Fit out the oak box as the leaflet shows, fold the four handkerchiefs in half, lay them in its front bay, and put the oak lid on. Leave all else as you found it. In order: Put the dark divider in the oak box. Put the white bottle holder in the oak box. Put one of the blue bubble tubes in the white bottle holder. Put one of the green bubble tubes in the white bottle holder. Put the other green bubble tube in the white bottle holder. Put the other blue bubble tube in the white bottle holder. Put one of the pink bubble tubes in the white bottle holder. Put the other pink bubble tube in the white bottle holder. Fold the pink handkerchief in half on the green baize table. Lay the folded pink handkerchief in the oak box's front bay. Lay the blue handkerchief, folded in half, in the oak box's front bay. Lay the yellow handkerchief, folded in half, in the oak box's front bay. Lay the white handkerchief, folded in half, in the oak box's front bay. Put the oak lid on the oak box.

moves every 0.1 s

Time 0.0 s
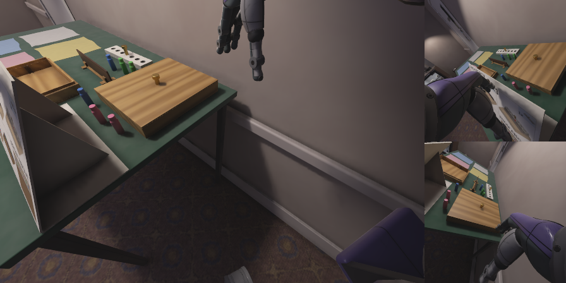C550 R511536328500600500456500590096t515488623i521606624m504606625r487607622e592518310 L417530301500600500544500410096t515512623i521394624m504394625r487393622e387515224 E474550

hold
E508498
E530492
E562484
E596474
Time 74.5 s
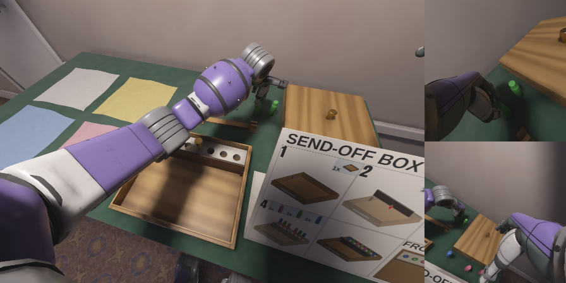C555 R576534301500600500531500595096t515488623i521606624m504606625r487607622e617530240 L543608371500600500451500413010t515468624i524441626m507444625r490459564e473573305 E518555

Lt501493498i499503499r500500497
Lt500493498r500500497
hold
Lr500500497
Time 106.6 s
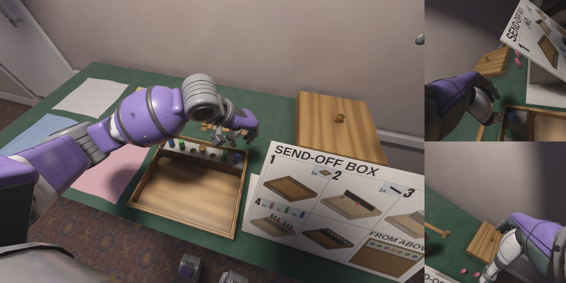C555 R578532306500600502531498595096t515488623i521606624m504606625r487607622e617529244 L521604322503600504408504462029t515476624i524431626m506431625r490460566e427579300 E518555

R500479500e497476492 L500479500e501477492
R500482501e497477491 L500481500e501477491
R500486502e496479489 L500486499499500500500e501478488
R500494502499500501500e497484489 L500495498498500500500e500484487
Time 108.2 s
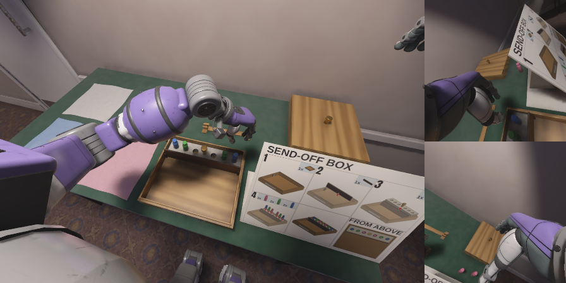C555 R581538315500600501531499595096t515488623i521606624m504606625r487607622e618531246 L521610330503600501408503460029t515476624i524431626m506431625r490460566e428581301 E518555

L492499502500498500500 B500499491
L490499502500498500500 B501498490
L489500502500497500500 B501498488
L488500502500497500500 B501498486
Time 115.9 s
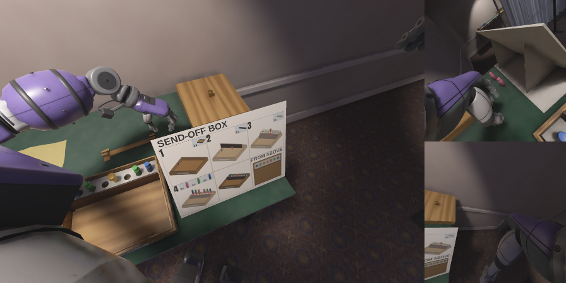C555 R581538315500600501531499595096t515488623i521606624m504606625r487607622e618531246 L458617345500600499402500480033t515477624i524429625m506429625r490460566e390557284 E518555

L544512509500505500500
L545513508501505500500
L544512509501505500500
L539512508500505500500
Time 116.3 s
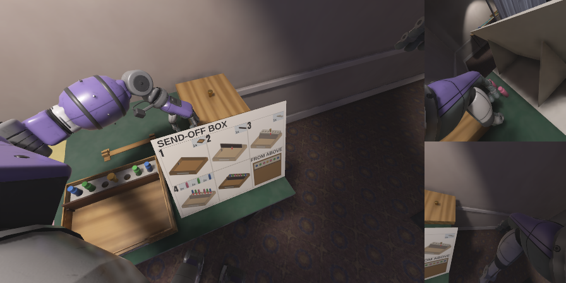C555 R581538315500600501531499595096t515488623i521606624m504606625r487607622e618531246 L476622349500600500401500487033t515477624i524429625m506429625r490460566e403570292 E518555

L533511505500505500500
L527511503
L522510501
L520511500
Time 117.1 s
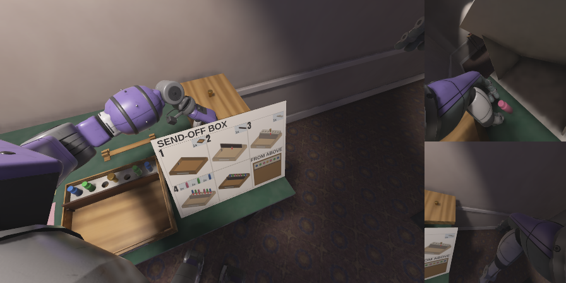C555 R581538315500600501531499595096t515488623i521606624m504606625r487607622e618531246 L495632350500600499400500490033t515477624i524429625m506429625r490460566e419579298 E518555

L513509499
L508506499
hold
hold
L500500500
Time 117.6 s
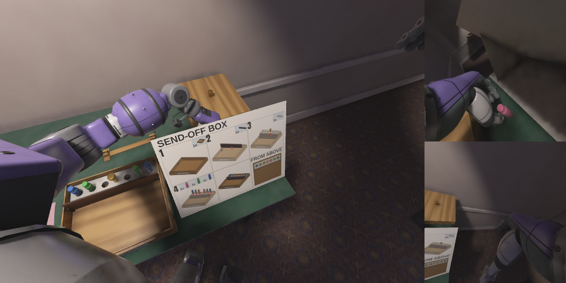C555 R581538315500600501531499595096t515488623i521606624m504606625r487607622e618531246 L498634350500600500400500490033t515477624i524429625m506429625r490460566e422580299 E518555

hold
L500503501
L500507501500501500500
L501510501
L501510501
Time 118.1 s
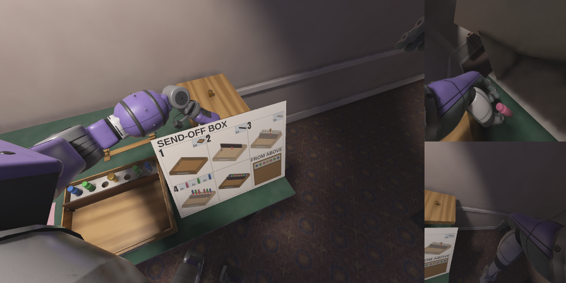C555 R581538315500600501531499595096t515488623i521606624m504606625r487607622e618531246 L498636350500600500400500491033t515477624i524429625m506429625r490460566e423581299 E518555

L500509500501500500500
L499508500
L500506500
L500503500
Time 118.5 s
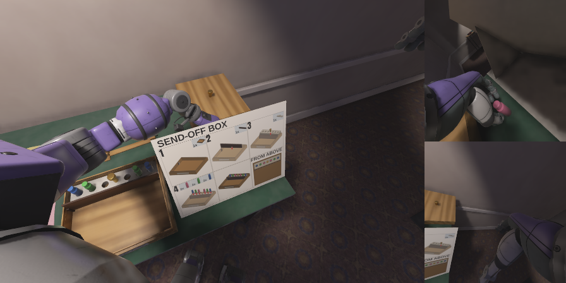C555 R581538315500600501531499595096t515488623i521606624m504606625r487607622e618531246 L498640350500600501400500491033t515477624i524429625m506429625r490460566e424582298 E518555

hold
hold
hold
Lt500494500i500504500m500505500
hold
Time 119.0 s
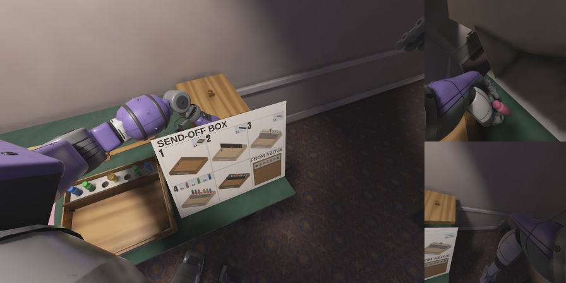C555 R581538315500600501531499595096t515488623i521606624m504606625r487607622e618531246 L498640350500600501400500491028t515475624i524431625m506432625r490460566e424582298 E518555

Lm500505500
Lt500496500i500503500m500505500
Lt500496500i500503500m500505500
Lt500496500i500504500m500505500
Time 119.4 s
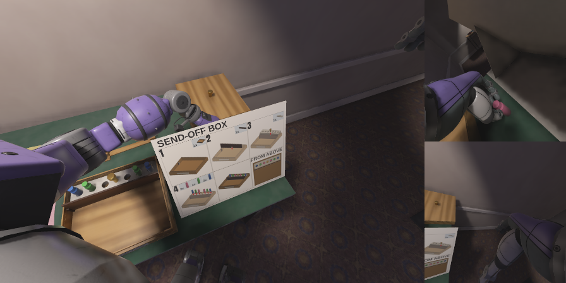C555 R581538315500600501531499595096t515488623i521606624m504606625r487607622e618531246 L498640350500600501400500491018t515469624i524435625m506438625r490460566e424582298 E518555

Lt500496500i500504500m500505500
Lt500496500i500504500m500505500
Lt500496500i500504500m500505500
Lt500501500i500504501m500500499
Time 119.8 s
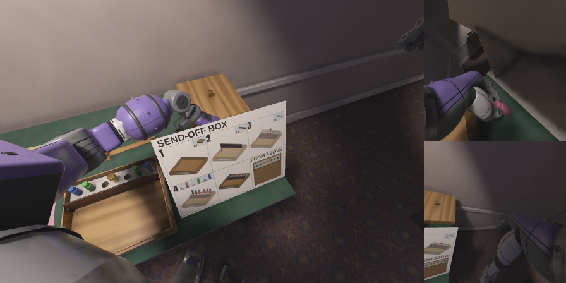C555 R581538315500600501531499595096t515488623i521606624m504606625r487607622e618531246 L498640350500600501400500491012t515467625i524439625m506442626r490460566e424582298 E518555

Lt500497499i499500500m500502499
Lt501492497i499501499m500503498r500500499
Lt501489497m500504499r500500497
Li500503499
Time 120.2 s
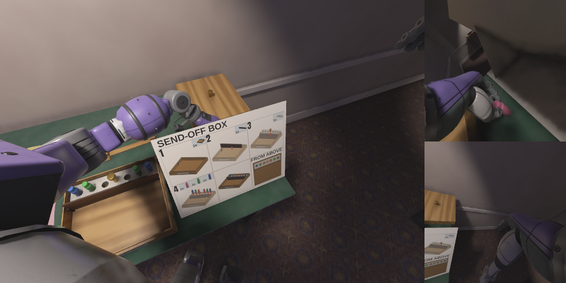C555 R581538315500600501531499595096t515488623i521606624m504606625r487607622e618531246 L498640350500600501400500491011t516466624i523438625m506442625r490460564e424582298 E518555

Lt500492498m500505498r500500497
Li499505499r500500497
hold
Li499504499r500500497
hold
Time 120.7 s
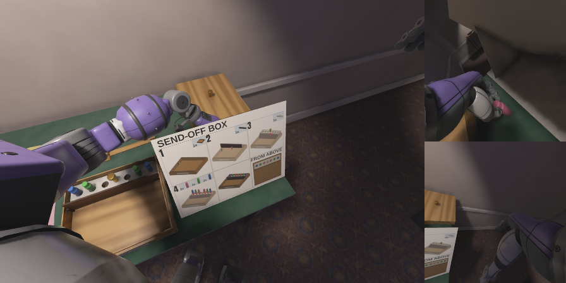C555 R581538315500600501531499595096t515488623i521606624m504606625r487607622e618531246 L498640350500600501400500491010t516466624i523439626m507442625r490460560e424582298 E518555

L500497500r500499497
L500490501
L500483502
L500479502r500499499
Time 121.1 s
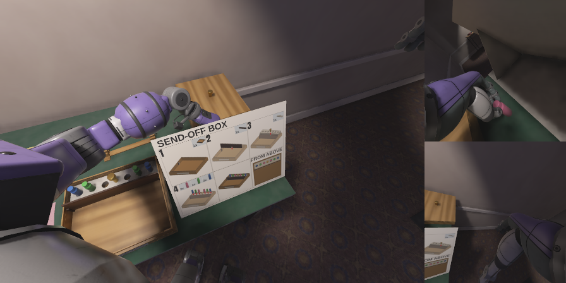C555 R581538315500600501531499595096t515488623i521606624m504606625r487607622e618531246 L498636351500600501400500491010t516466624i523439626m507442625r490459557e423581299 E518555

L497479501
L494479501
L487482501499499500500
L477486500499498500500
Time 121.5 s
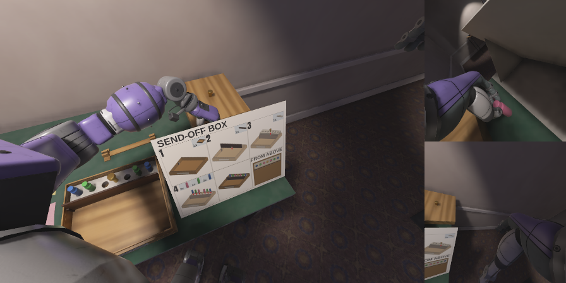C555 R581538315500600501531499595096t515488623i521606624m504606625r487607622e618531246 L495628351500600500400500491010t516466624i523439626m507442625r490458557e419578299 E518555

L467489498500497500500
L460489497500496500500
L456489497499496500500
L456489497499496500500
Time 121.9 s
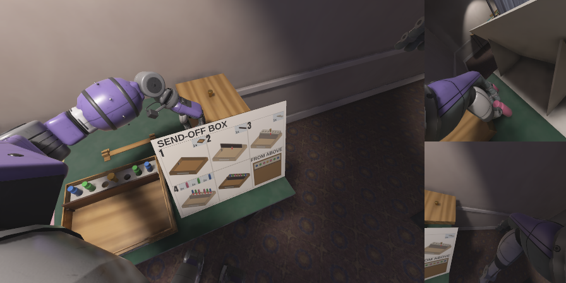C555 R581538315500600501531499595096t515488623i521606624m504606625r487607622e618531246 L480623350500600500401500486010t516466624i523439626m507442625r490458557e407573294 E518555

L454488497500496500500t499493498r500499499e468476484
L455488497500496500500e470474484
L456490496499495500500
L460494493499492500500
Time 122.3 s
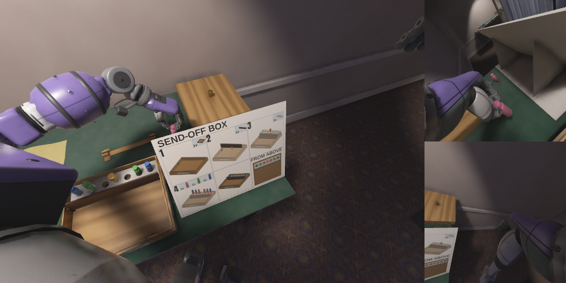C555 R581538315500600501531499595096t515488623i521606624m504606625r487607622e618531246 L461618348500600500402500479010t515466624i523439626m507442625r490457556e394563287 E518555

L465496491500488500500
L470498488500485500500
L471500486499483500500
L472500486499483501500t500492497i500504498
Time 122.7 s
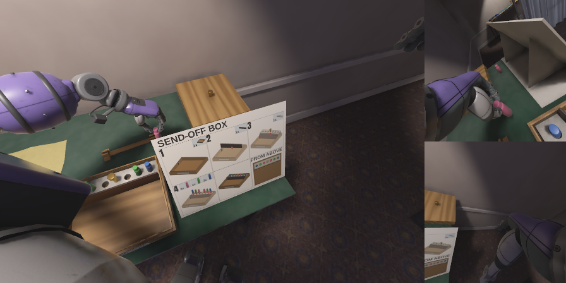C555 R581538315500600501531499595096t515488623i521606624m504606625r487607622e618531246 L447617344500600499409500459010t515466624i523439625m507442625r490457556e384548278 E518555

L472500487500484501500t500491497i500505498
L472500487500483500500t500489497m499506498
L472500487500483500500
L472500487500483500500
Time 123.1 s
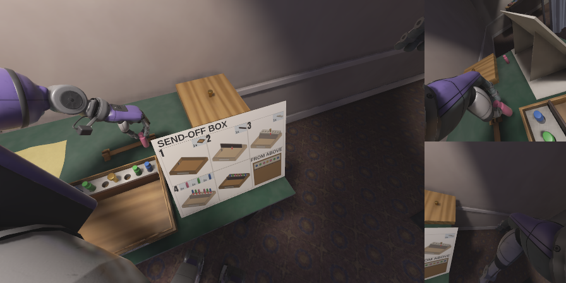C555 R581538315500600501531499595096t515488623i521606624m504606625r487607622e618531246 L435617338500600499421499438009t515465624i524439625m506443625r490457556e381525276 E518555

L471499486500483500500t500490497
L471499486500483500500
L474500482500483500500
L480501474500483500500
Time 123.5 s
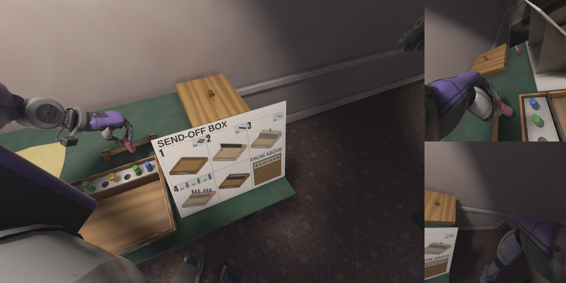C555 R581538315500600501531499595096t515488623i521606624m504606625r487607622e618531246 L423617332500600500439500421009t515465624i524439625m506443625r490457556e384510276 E518555

L488502468500485500500
L494502465500486501500
L496503468500488501500
L497505474500490500500
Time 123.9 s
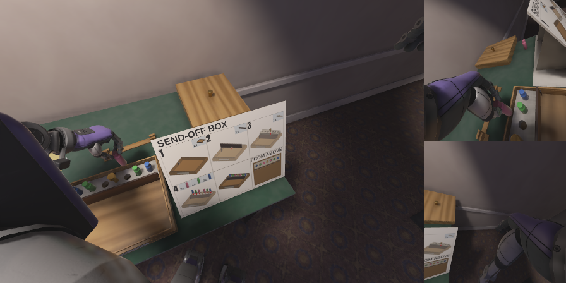C555 R581538315500600501531499595096t515488623i521606624m504606625r487607622e618531246 L420618318500600500457499410009t515465624i524439625m506443625r490457556e391500282 E518555

L498509482500493500500
L500512490
L500514496
L500516499
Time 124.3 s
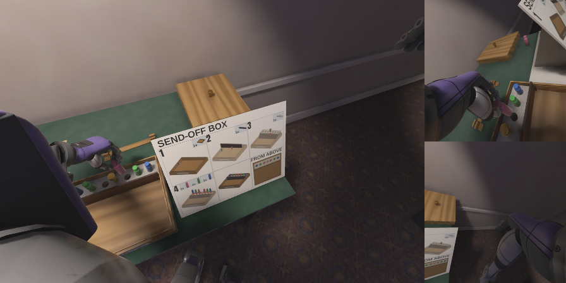C555 R581538315500600501531499595096t515488623i521606624m504606625r487607622e618531246 L419623312500600500463499407009t515465624i524439625m506443625r490457556e390504283 E518555

L500516500i498506498
L500516500
L500514500
L500512500
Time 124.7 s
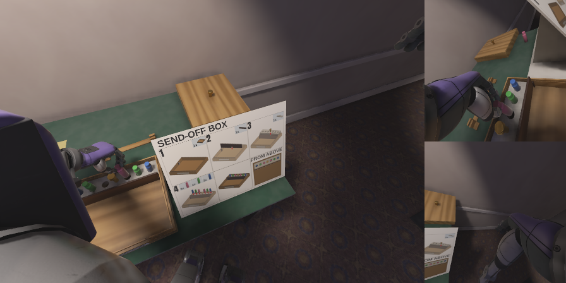C555 R581538315500600501531499595096t515488623i521606624m504606625r487607622e618531246 L419629312500600500463499407009t515465624i524439625m506443625r490457556e387511283 E518555

L500509500
hold
hold
hold
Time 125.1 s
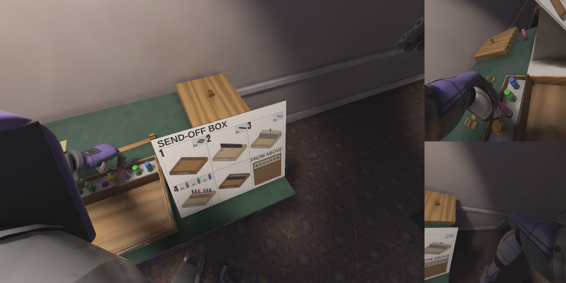C555 R581538315500600501531499595096t515488623i521606624m504606625r487607622e618531246 L419632312500600500463499407009t515465624i524439625m506443625r490457556e386513283 E518555

L501500499502500501500
L501500499503500503500
L501501499503500504500
L501501499503500503500
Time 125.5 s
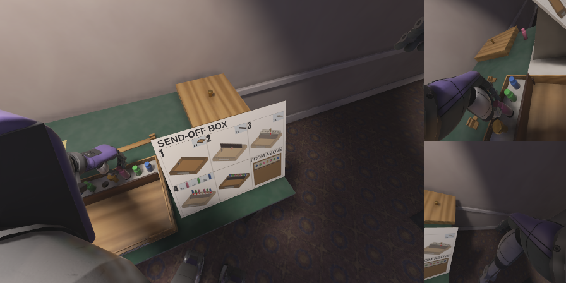C555 R581538315500600501531499595096t515488623i521606624m504606625r487607622e618531246 L419632312496600503463501407009t515465624i524439625m506443625r490457556e387514283 E518555

L501504499502500502500
L500506499
L500507500
L500507500
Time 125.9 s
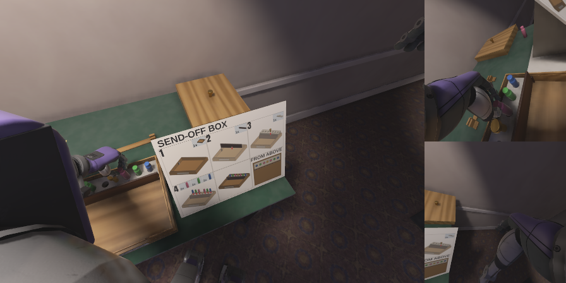C555 R581538315500600501531499595096t515488623i521606624m504606625r487607622e618531246 L419634312494600505463502407009t515465624i524439625m506443625r490457556e386517283 E518555

L500508500
L500508500
L500507500
L500506500
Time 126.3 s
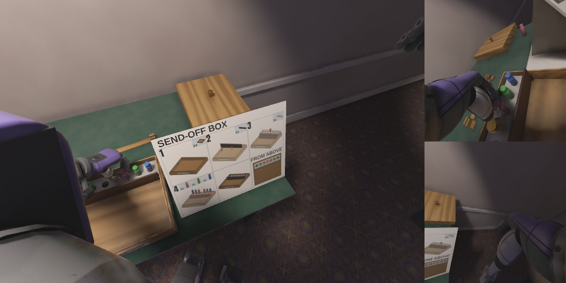C555 R581538315500600501531499595096t515488623i521606624m504606625r487607622e618531246 L420637312494600504463502407009t515465624i524439625m506443625r490457556e384521282 E518555

L500504500
hold
hold
hold
Lt500495499i499503499m500502499
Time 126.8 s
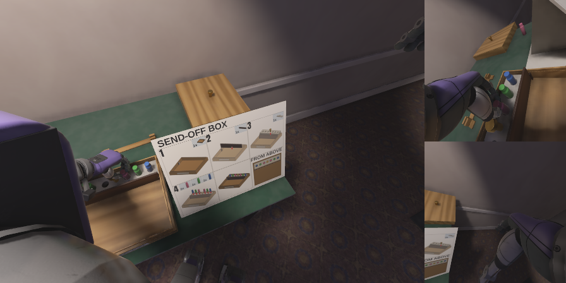C555 R581538315500600501531499595096t515488623i521606624m504606625r487607622e618531246 L419638312494600504463502407009t515465624i524439625m506443625r490457556e384522281 E518555

Lt499500500i500501500m500501500
Lt500501500i500499500m500499500
Lt500501500i500498500m500498500
Lt500502500i500497500m500497500
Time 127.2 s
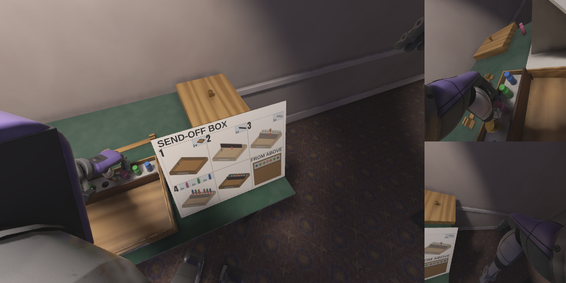C555 R581538315500600501531499595096t515488623i521606624m504606625r487607622e618531246 L419638312494600504463502407012t515467625i524437625m506442626r490457556e384522281 E518555

Lt500502500i500497500m500497500
Lt500507500i500493500m500491500r500501504
Li500495500r500502506
Li500498500r500503507
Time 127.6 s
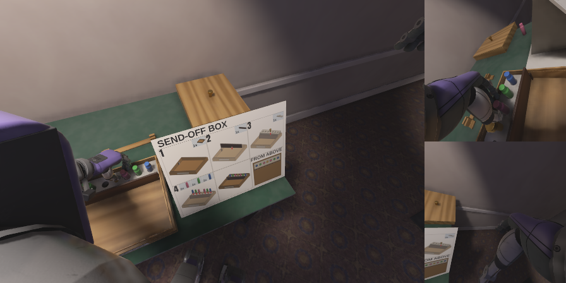C555 R581538315500600501531499595096t515488623i521606624m504606625r487607622e618531246 L419638312494600505463502407026t514473625i524431625m506433626r490459560e384522281 E518555

Lr500501505
Lm501499500r500500504
hold
Lr500500502
hold
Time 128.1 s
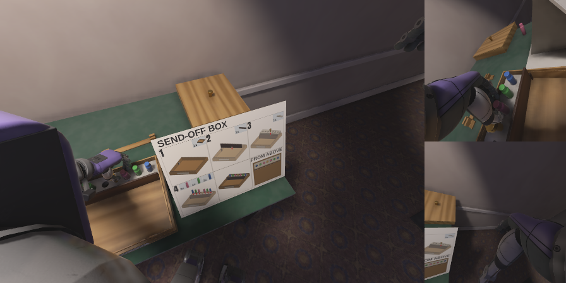C555 R581538315500600501531499595096t515488623i521606624m504606625r487607622e618531246 L419638312494600505463502407028t514474625i524432625m507432626r490459565e384522281 E518555

hold
L500493500
L500486500
L501481500
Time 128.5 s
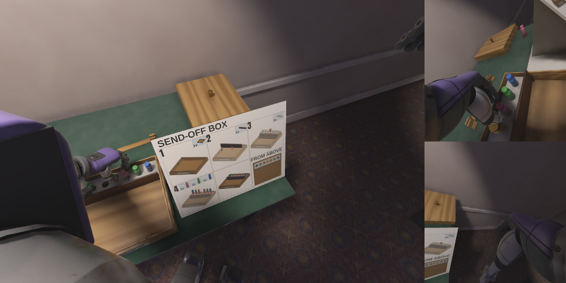C555 R581538315500600501531499595096t515488623i521606624m504606625r487607622e618531246 L420634312494600505462502407028t514474625i524432625m507432626r490460566e385519282 E518555

L500480501
L501479505500501500500
L502480510499503499500
L504483520499509498500
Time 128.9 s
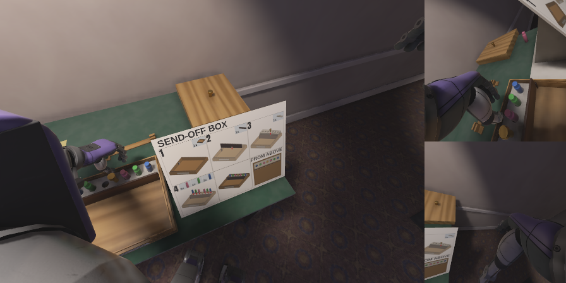C555 R581538315500600501531499595096t515488623i521606624m504606625r487607622e618531246 L420626315495600504459502409028t514474625i524432625m507432626r490460566e389509285 E518555

L504487528498513498500
L506488533497516498500
L508489534497517497500
L511491531498516498500
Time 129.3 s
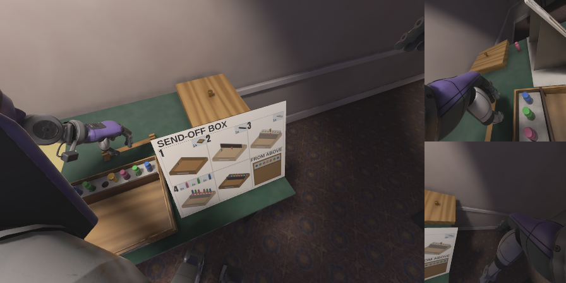C555 R581538315500600501531499595096t515488623i521606624m504606625r487607622e618531246 L423621329500600501439501421028t514474625i524432625m507432626r490460566e387508280 E518555

L516493527499516499500
L523495522499517500500
L529496519500518500500
L529497517500517500500
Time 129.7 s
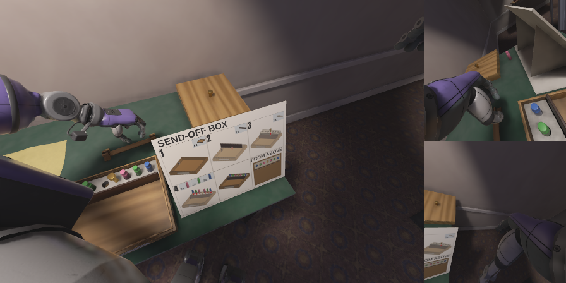C555 R581538315500600501531499595096t515488623i521606624m504606625r487607622e618531246 L433619338500600500422500438028t514474625i524432625m507432626r490460566e381525275 E518555

L531496517500517500500
L529496516500517500500
L529496517500517500500e510551510
L529497517500516500500
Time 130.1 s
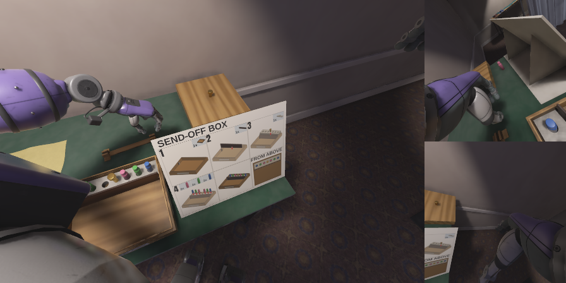C555 R581538315500600501531499595096t515488623i521606624m504606625r487607622e618531246 L446617345500600500409500459028t514474625i524432625m507432626r490460566e383544278 E518555

L529498516500516500500
L533496516500515500500
L536498514500513500500
L540500513501509500500
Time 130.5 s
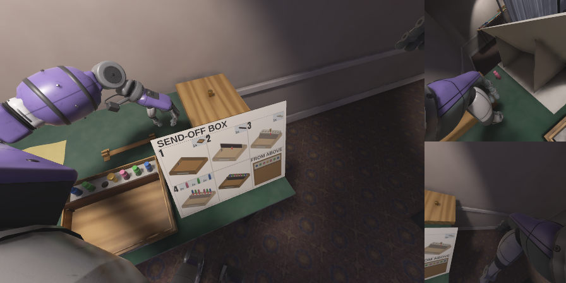C555 R581538315500600501531499595096t515488623i521606624m504606625r487607622e618531246 L460616351500600500402500479028t514474625i524432625m507432626r490460566e393561287 E518555

L544502512500505500500
L544502510500503500500
L542501509500503500500
L534501508
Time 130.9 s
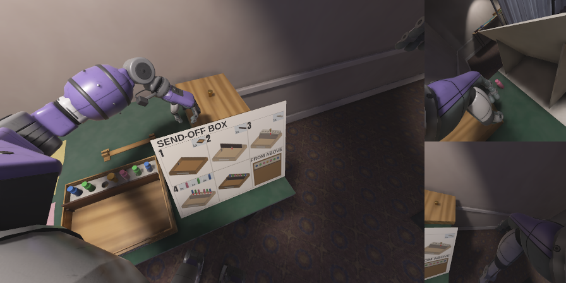C555 R581538315500600501531499595096t515488623i521606624m504606625r487607622e618531246 L478617356500600500401500484028t514474625i524432625m507432626r490460566e406569296 E518555

L527501506501501500500
L519501504501501500500
L512500503
L506500502
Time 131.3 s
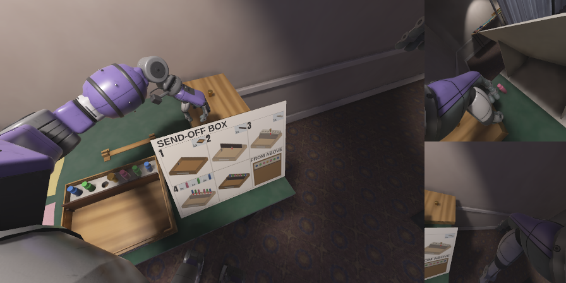C555 R581538315500600501531499595096t515488623i521606624m504606625r487607622e618531246 L485617357500600500401500485028t514474625i524432625m507432626r490460566e413571300 E518555

L502500501
hold
hold
Le497493502
L500500500e493484506
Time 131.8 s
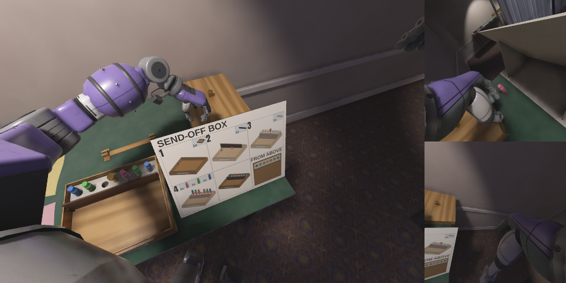C555 R581538315500600501531499595096t515488623i521606624m504606625r487607622e618531246 L485617358500600501401500485028t514474625i524432625m507432626r490460566e413571301 E518555

Le491478508
Le493478508
Le494478508
L500500500e495479507
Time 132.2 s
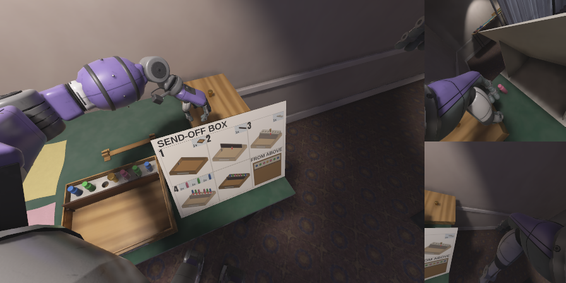C555 R581538315500600501531499595096t515488623i521606624m504606625r487607622e618531246 L485617358500600501401500485028t514474625i524432625m507432626r490460566e410561304 E518555

Le497480507
Le498479507
Le499479507
Le500481507
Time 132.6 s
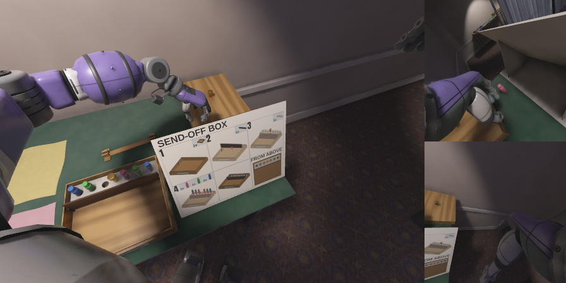C555 R581538315500600501531499595096t515488623i521606624m504606625r487607622e618531246 L485617358500600501401500485028t514474625i524432625m507432626r490460566e409553307 E518555

Le501481507
Le501482506
hold
hold
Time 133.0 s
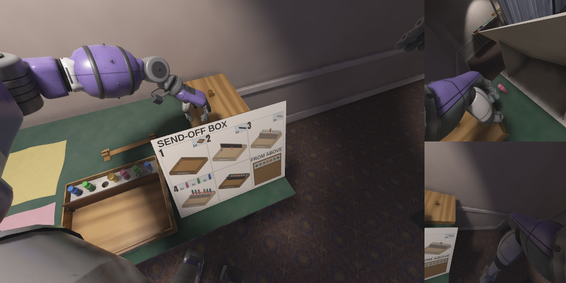C555 R581538315500600501531499595096t515488623i521606624m504606625r487607622e618531246 L485617358500600501401500485028t514474625i524432625m507432626r490460566e409546309 E518555

hold
hold
L506502500t501503500i500498500m500498500
L514503501500501500500
L522505502i500498500
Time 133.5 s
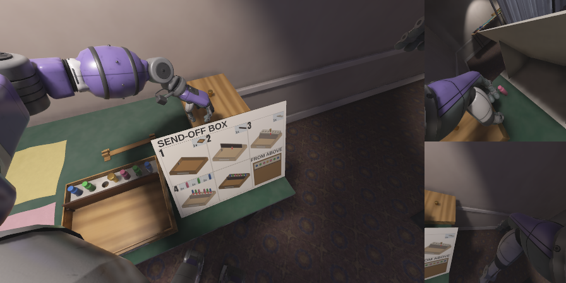C555 R581538315500600501531499595096t515488623i521606624m504606625r487607622e618531246 L489618358500600501401500486032t515477625i524430625m507430626r490460566e411547311 E518555

L528506502t500501500e521503512
L535508502e527503514
L540508503e532506515
L541509503e534508513
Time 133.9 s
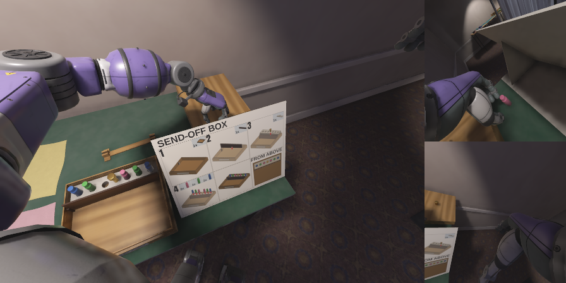C555 R581538315500600501531499595096t515488623i521606624m504606625r487607622e618531246 L502621359500600500401500486033t515477625i524429625m507430626r490460566e422549316 E518555

L536510503500500499500e532508511
L527512503
L517516502500500500500
L511519502
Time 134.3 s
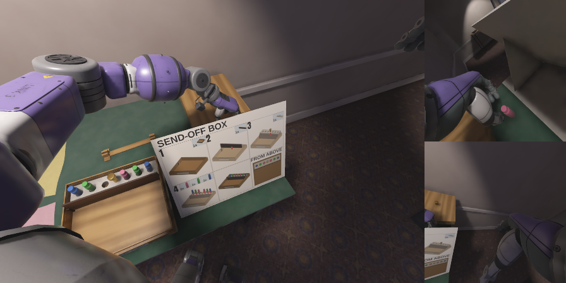C555 R581538315500600501531499595096t515488623i521606624m504606625r487607622e618531246 L515627360500600500401500486033t515477625i524429625m507430626r490460566e433553319 E518555

L507520501
L504517501
L502513501
L501507501
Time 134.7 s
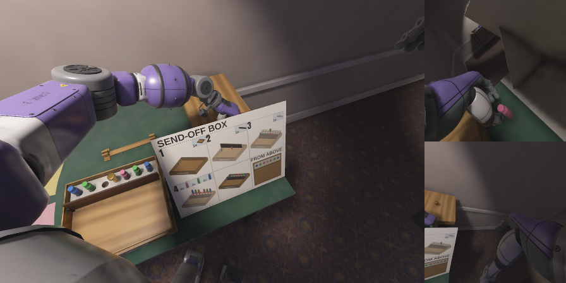C555 R581538315500600501531499595096t515488623i521606624m504606625r487607622e618531246 L516634361500600500401500486033t515477625i524429625m507430626r490460566e437557319 E518555

hold
hold
hold
L500504501
L500509501
